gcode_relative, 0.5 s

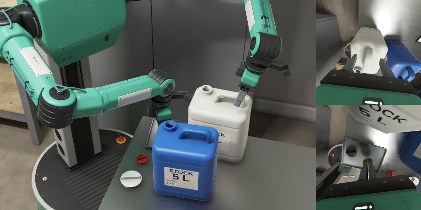R 462 80 57, -1 0 -100, 93 -37 -1, 4. L 652 255 253, -23 -16 -96, 58 -81 0, 70. Camera 1541 -654 1339, -62 41 -67, 58 82 -3

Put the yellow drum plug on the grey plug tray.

T1 G91 G1 X2.6 Y0.9 Z-15.0 A0.0 B0.0 C0.0 S0.0
T2 G91 G1 X-35.2 Y10.6 Z74.6
